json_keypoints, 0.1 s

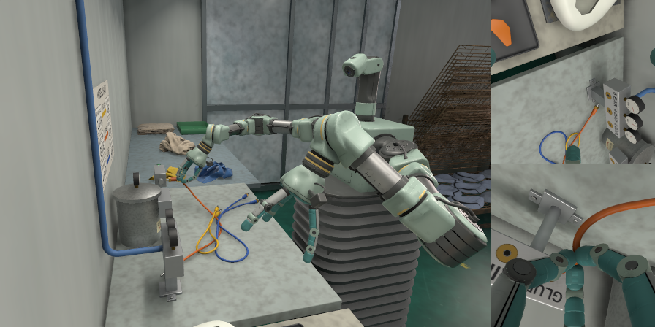R 595 -404 121, 61 0 -80, 0 100 0, 3, tips 0 -5 146, 10 5 146, -10 8 147. L 487 396 272, 50 -4 -87, 82 34 46, 142, tips 0 82 147, 71 -41 147, -71 -41 147. Base. Camera 728 982 608, -28 -92 -29, -96 28 3
{"right": {"points": [521.9, -403.9, 216.9, 594.6, -415.3, 121.4, 594.6, -392.4, 121.4], "thumb": [0.0, -5.1, 146.3], "index": [10.0, 4.7, 145.7], "middle": [-9.7, 7.7, 147.3]}, "left": {"points": [426.5, 401.1, 376.3, 553.1, 423.8, 309.7, 420.0, 369.0, 235.2], "thumb": [0.0, 82.0, 146.6], "index": [71.1, -41.0, 146.5], "middle": [-71.1, -41.0, 146.5]}, "base": [0.0, 0.0, 0.000]}

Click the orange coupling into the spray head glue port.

{"right": {"points": [540.3, -402.9, 218.2, 614.0, -438.0, 123.5, 614.0, -368.2, 123.5], "thumb": [0.0, 28.9, 118.0], "index": [-28.0, -16.3, 105.7], "middle": [32.9, -19.2, 101.6]}, "left": {"points": [428.4, 401.0, 375.7, 554.8, 423.7, 308.9, 421.6, 368.8, 234.6]}}
